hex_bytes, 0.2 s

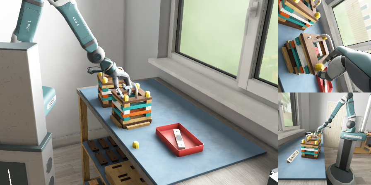R -48 531 1253, 28 92 -26, 69 0 72, 15, tips 15 26 124, 16 69 124, 6 43 73. Base. Camera 714, 1 38 92, 100 -3 0

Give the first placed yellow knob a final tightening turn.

822802852800800800F0F7FB7D280A80083180B8007FF817800800800
